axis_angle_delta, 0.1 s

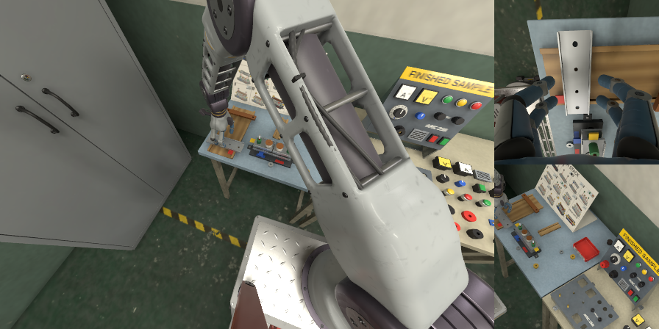R 614 462 883, 1 0 -100, 100 -5 1, 65, tips 18 -40 146, 18 40 146, -18 40 146, -18 -40 147. Camera 186 210 1502, 46 15 -88, 31 -95 0

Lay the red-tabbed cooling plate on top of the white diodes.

position: 0.0 -0.1 -2.5; rotation: -0.12 0.09 0.99 0.5; gripper: 6.5; thumb: 0.0 0.0 0.0; index: 0.0 0.0 0.0; middle: 0.0 0.0 0.0; ring: 0.0 0.0 0.0
